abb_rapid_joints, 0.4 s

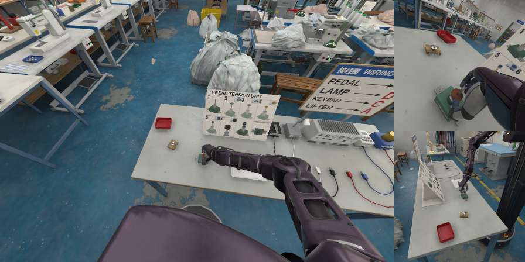R joints 56 8 -117 68 18 -22 84, 431 110 58, -13 18 -97, 80 60 0, 19, tips 14 17 90, 14 61 92, 5 37 62, -8 34 55, -18 33 50. Torso joints 872. Base. Camera 118 26 782, 52 21 -82, 37 -93 0
MoveAbsJ [56.1,7.6,-117.1,68.5,18.4,-22.0,83.7], vmax, fine, tool0;
g_MoveTo 18.8;
Set_thumb [13.8,17.4,90.4];
Set_index [13.7,61.1,91.5];
Set_middle [5.2,36.6,62.4];
Set_ring [-8.5,33.8,55.2];
Set_little [-18.2,32.9,50.2];
Set_torso [871.9];
Set_base [0.0,0.0,0.0];

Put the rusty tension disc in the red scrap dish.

MoveAbsJ [56.3,7.7,-117.1,68.6,18.5,-22.0,83.6], vmax, fine, tool0;
g_MoveTo 12.0;
Set_thumb [14.8,22.4,90.4];
Set_index [14.7,56.1,91.5];
Set_middle [5.3,36.5,61.9];
Set_ring [-8.5,33.7,55.2];
Set_little [-18.0,32.9,50.3];
